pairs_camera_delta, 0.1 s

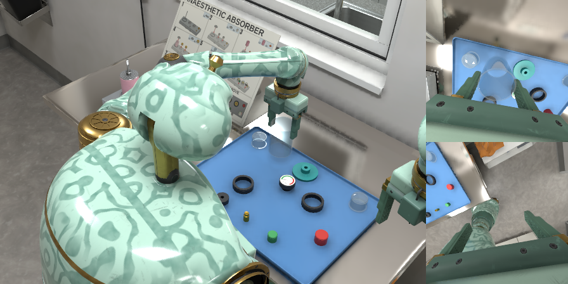R 312 154 785, 0 76 65, 55 55 -63, 110. L 192 -39 1381, 1 75 66, 70 47 -54, 67. Base. Camera 993, 0 -75 -66

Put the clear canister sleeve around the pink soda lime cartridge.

R: position x=-1 y=+0 z=+0 | L: position x=-25 y=-41 z=-17 rotation rx=-0.1 ry=-0.1 rz=+0.0 grip=-12 | base forward=+0 left=+0 turn_left=+0.0
